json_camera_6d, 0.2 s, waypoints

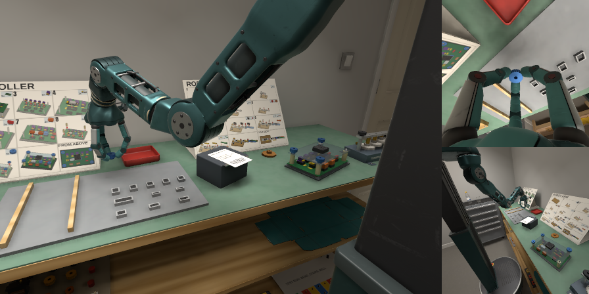R -319 19 701, -2 93 36, 71 27 -65, 21, tips 0 -18 152, 17 10 152, -15 9 152. Base. Camera 365, 3 -93 -36
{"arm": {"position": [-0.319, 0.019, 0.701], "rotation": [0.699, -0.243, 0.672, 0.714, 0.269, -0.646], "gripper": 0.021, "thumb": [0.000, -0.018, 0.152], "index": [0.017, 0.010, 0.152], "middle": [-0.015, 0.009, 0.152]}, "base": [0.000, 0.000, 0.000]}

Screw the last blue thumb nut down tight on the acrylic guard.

{"arm": {"position": [-0.311, -0.002, 0.696], "rotation": [0.708, -0.239, 0.664, 0.705, 0.274, -0.654], "gripper": 0.006, "thumb": [0.000, -0.011, 0.149], "index": [0.009, 0.005, 0.148], "middle": [-0.005, 0.003, 0.147]}, "base": [0.000, 0.000, 0.000]}
